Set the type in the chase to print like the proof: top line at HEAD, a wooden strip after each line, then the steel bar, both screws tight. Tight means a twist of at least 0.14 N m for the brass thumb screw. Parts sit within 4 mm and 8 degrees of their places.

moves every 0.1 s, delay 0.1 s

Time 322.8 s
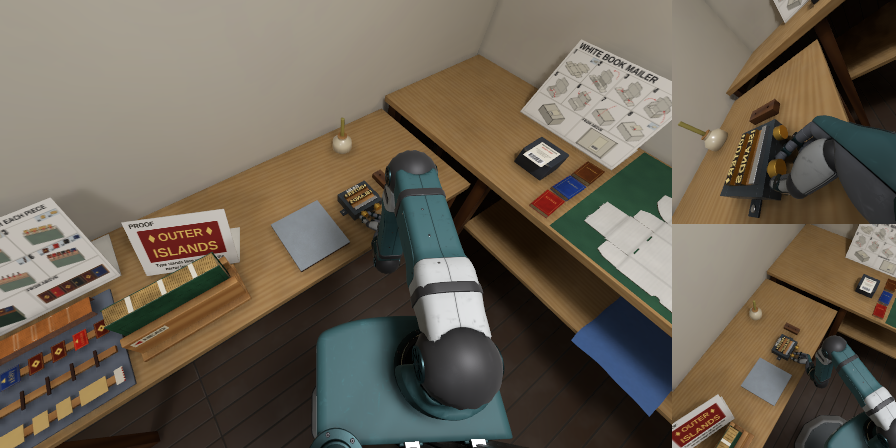C558 R527724398436523574575541552010t510530624i518564626m507545570e537614349 E498558

Rt504495500i499504499
Rt501495500
Rt494498500i506501500
Rt487503500i512498500
Rt485507500i515493500
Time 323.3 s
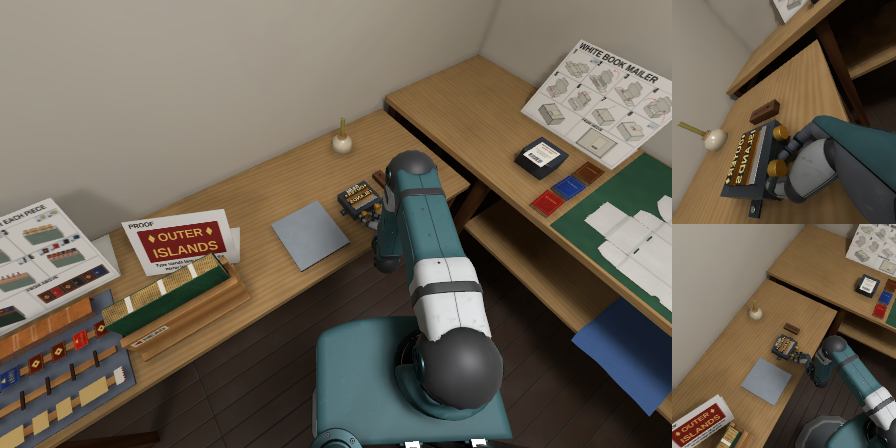C558 R527724398437523574575541552017t513525624i517568625m507545570e537614349 E498558

Rt489509500i510492500
Rt498510500i502491499
Rt507512499i495488497
Rt511513498i492487496
Rt513509499i494491497
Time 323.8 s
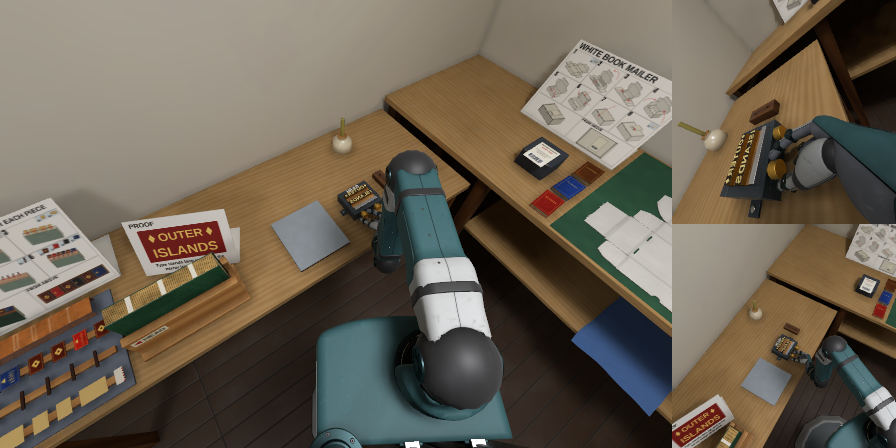C558 R527724398437524574575541552002t499534624i530557625m507545570e537614349 E498558

hold
Rt513509498i494491496
Rt513510498
Rt513511497i493490496
Rt513512496i494489495
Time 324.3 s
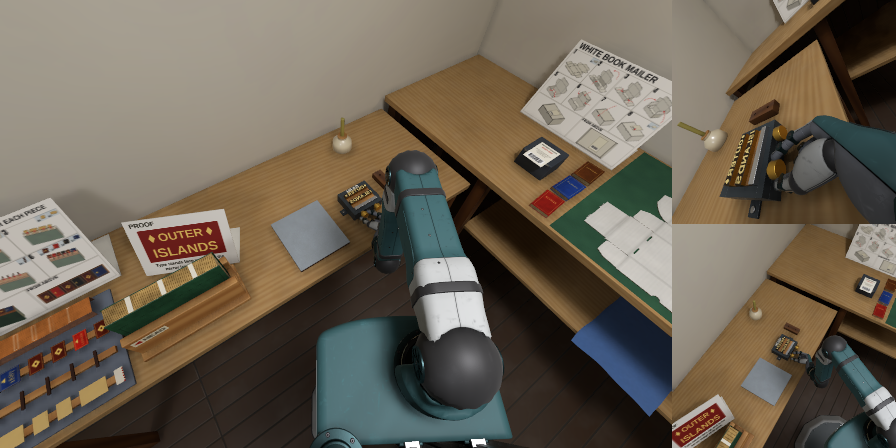C558 R527724398437523574575541552006t505531625i525560625m507545570e537614349 E498558

Rt513513495i494488495
Rt512515495i496487495
Rt511515496
Rt505499500i498501500
Rt503496500i499503500
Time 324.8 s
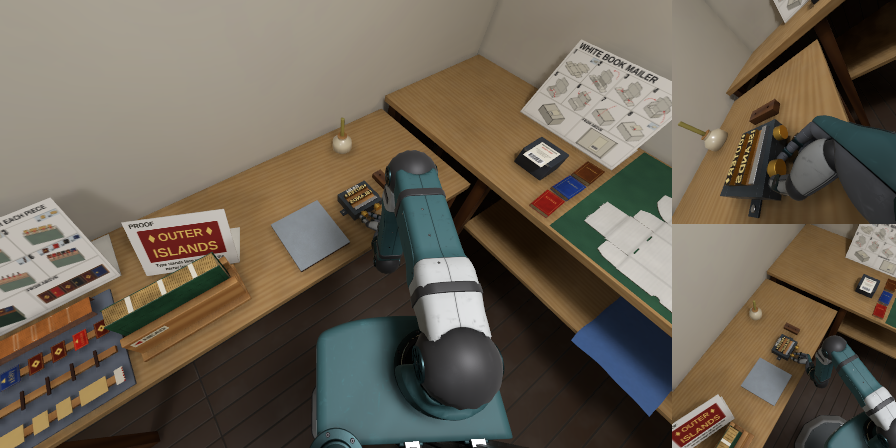C558 R527724398436524574575541552010t512529624i516564626m507545570e537614349 E498558

Rt502495500i499504499
Rt497497500i504502499
Rt490501500i510499500
Rt485506500i514495500
Rt486508500i513492500
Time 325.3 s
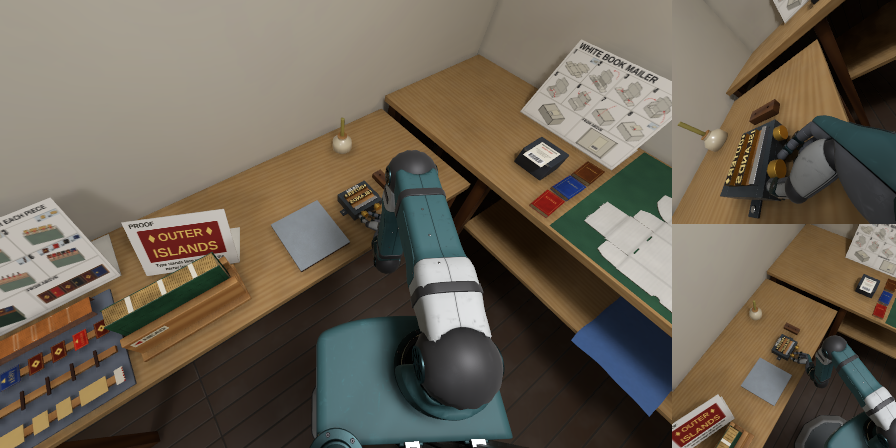C558 R527724398437523574575541552016t508525624i522567625m507545570e537614349 E498558

Rt494509500i506492500
Rt504511499i498489498
Rt511513498i493487496
Rt513509500i493490497
Rt513508500
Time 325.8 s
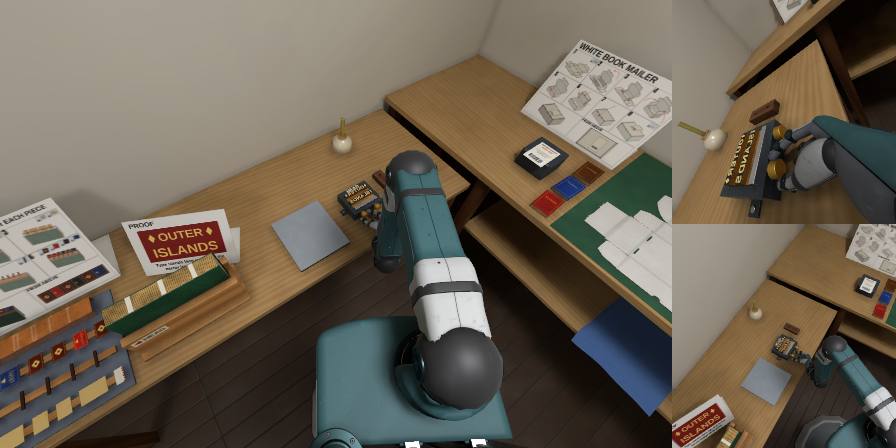C558 R527724398437524574575541552001t500535624i529557625m507545570e537614349 E498558

Rt513509499
Rt513510498i494490496
Rt512511496i493490495
Rt513512496i493490495
Ri494489495
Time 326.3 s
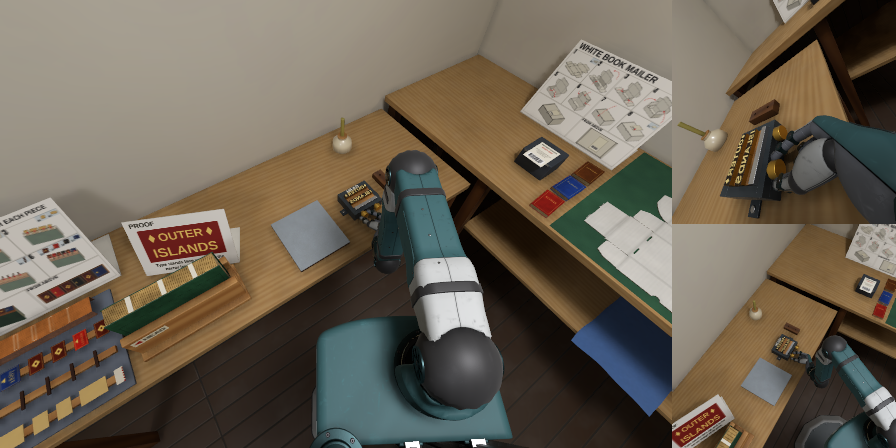C558 R527724398437523574575541552008t506530625i524561626m507545570e537614349 E498558

Rt512514495i495487495
Rt511515495
Rt505500500i496500500
Rt503497500i498502499
Rt502495500i499504499
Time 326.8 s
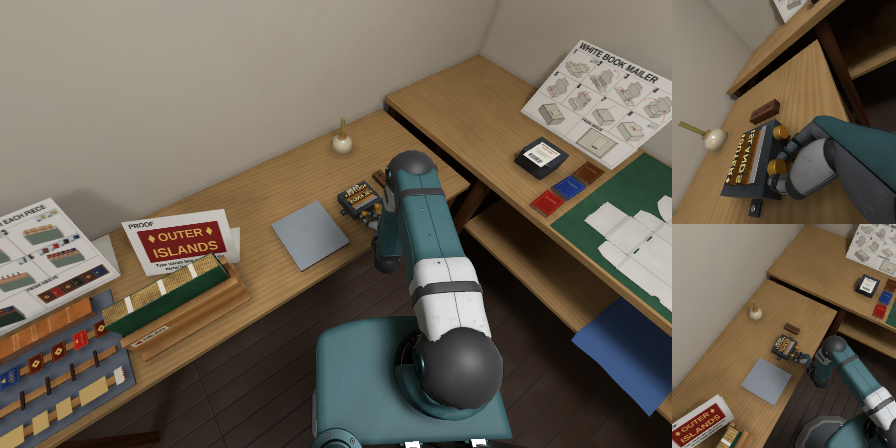C558 R527724397436523574575541552011t514529624i516565626m507545570e537614349 E498558

Rt499496500i501503499
Rt492499500i507501500
Rt486504500i513496500
Rt485508500i514492500
Rt491509500i509492500
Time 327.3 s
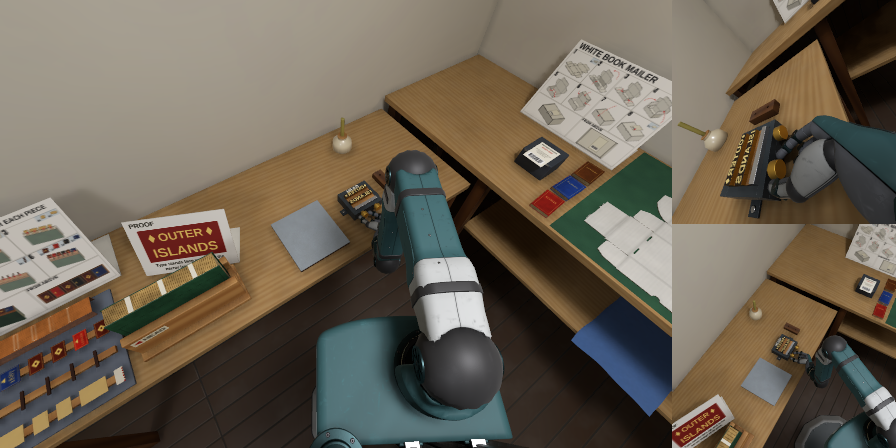C558 R527724398437523574575541552016t507526624i523567625m507545570e537614349 E498558

Rt501510500i501491499
Rt509513499i494488497
Rt512513498i492486496
Rt513509499i494491497
hold
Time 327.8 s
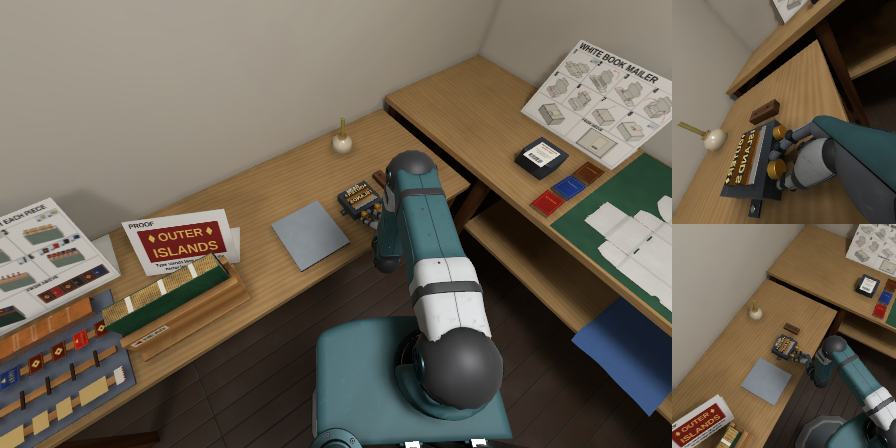C558 R527724398437523574575541552002t500535625i529557625m507545570e537614349 E498558

Rt512509498i494491496
Rt512511497
Rt513512496i493490495
Rt513513496i494489495
Rt512513495i495488495
